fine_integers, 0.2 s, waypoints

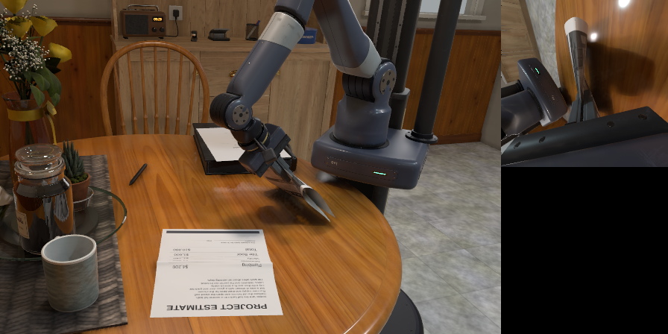R 363 -95 90, -54 41 -73, 67 -32 -67, 2. Camera 1298 228 517, -84 -38 -39, -43 90 6
36285,-9532,8965,-20858,-12367,3627,178

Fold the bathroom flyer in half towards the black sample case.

34017,-9176,6054,-20966,-10460,3988,0
